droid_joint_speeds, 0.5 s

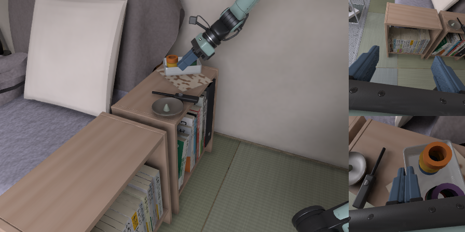R joints 67 58 3 60 77 42 56, 287 -693 542, 74 -8 -67, -11 -99 0, 3. L joints -4 14 -13 147 122 44 -4, 293 76 746, 58 -64 -50, -74 -68 0, 94. Torso joints 163. Camera 499 133 953, -17 -78 -60, -97 23 -3

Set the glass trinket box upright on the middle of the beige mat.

[0.00, 0.16, -0.02, -0.20, -0.03, 0.02, 0.06, 1.00, 0.00, 0.00, 0.00, 0.00, 0.00, 0.00, 0.00, 0.00, 0.000]
